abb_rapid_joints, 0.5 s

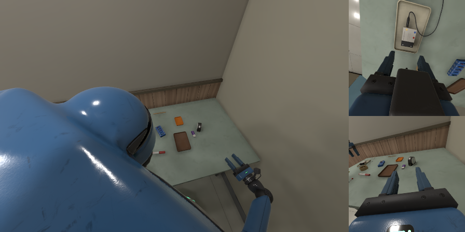R joints -4 8 71 88 -69 80, 532 23 151, 28 96 -9, 96 -28 -1, 47. L joints 86 28 74 0 -102 -14, 115 738 134, 0 1 -100, 95 -30 0, 64. Torso joints 782. Base. Camera 83 58 885, 44 48 -76, 74 -67 0
T_ROB_R: MoveAbsJ [-3.7,8.0,70.5,88.5,-69.5,80.1], vmax, fine, tool0;
T_ROB_R: g_MoveTo 46.5;
T_ROB_L: MoveAbsJ [86.2,28.3,74.3,0.0,-102.2,-13.6], vmax, fine, tool0;
T_ROB_L: g_MoveTo 64.1;
Set_torso [782.3];
Set_base [0.0,0.0,0.0];

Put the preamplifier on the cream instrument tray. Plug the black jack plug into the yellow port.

Stop;
